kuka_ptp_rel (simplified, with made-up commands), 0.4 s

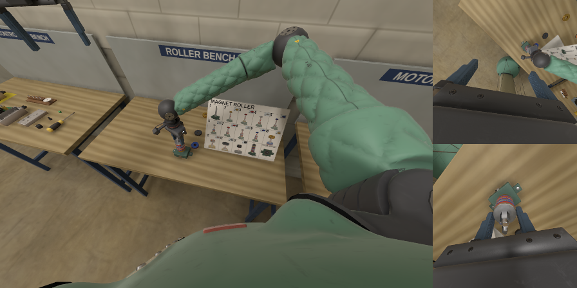R joints 93 24 -115 110 -97 66 -38, 656 23 124, 0 0 -100, 83 56 0, 47. L joints 121 51 -98 110 -67 98 -121, 686 237 589, 0 0 -100, 0 -100 0, 110. Torso joints 845. Base. Head -18 53. Camera 137 -20 735, 57 -19 -80, -31 -95 0

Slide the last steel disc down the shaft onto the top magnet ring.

R: PTP_REL {A1 -0.05, A2 -0.09, A3 0.00, A4 -0.17, A5 0.17, A6 0.07, A7 -0.17}
R: GRIP(61.8)
